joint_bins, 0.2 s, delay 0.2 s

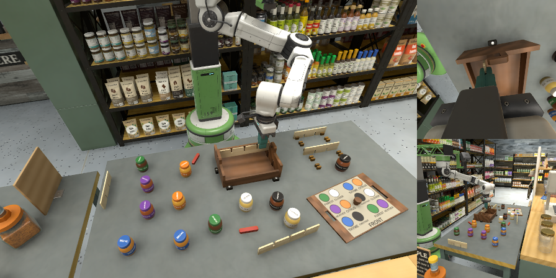R joints -64 73 97 97 -72 -85 -125, 770 92 83, 0 0 -100, 100 0 0, 3. Torso joints 507. Base. Camera 1375 -185 689, -75 8 -66, 17 98 -7

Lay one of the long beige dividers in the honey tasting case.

128 123 131 124 133 131 130 0 128 128 128 128
